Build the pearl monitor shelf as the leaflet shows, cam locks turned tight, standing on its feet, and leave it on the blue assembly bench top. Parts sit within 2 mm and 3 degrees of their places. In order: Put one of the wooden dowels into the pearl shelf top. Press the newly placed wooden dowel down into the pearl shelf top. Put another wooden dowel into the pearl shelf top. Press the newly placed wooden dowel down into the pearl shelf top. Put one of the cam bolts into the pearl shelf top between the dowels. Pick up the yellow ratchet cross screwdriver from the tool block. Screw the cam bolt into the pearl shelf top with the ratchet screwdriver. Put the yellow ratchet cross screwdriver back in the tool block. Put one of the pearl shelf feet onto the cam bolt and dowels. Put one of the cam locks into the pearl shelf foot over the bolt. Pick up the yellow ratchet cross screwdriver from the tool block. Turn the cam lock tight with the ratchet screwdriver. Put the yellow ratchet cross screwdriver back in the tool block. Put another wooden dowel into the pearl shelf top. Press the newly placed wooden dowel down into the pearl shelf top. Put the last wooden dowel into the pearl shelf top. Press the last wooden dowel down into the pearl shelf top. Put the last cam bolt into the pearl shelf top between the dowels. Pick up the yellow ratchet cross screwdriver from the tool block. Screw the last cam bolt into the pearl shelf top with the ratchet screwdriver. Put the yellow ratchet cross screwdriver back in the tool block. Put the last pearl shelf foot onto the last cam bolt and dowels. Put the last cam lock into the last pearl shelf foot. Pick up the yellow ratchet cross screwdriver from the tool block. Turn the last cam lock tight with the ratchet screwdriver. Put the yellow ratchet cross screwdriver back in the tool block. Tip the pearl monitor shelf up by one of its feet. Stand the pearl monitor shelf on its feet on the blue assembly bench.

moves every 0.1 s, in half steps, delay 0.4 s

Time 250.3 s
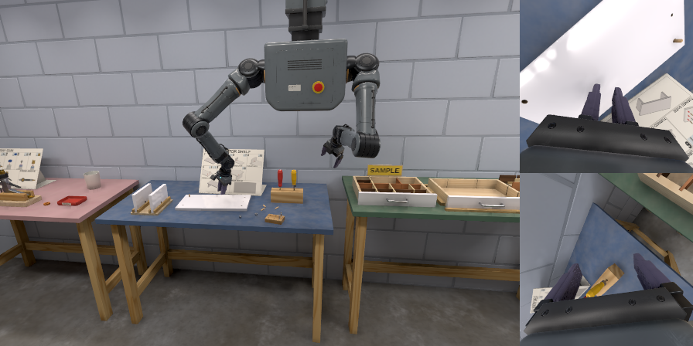C518 R595620661488584553555550433094e602569541 L440664666476593527438464569024e426551592

L613502466527442477500
L612502469529440477500
L609502467529442477500
L598500471527450479500
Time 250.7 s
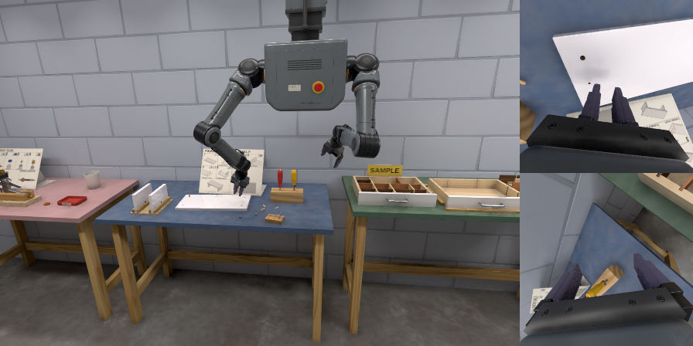C518 R595620661488584553555550433094e602569541 L465665658480592534408470527024e440559578

L583500477524458482500
L560500484519468486500
L539500490512480490500
L517500493505490496500
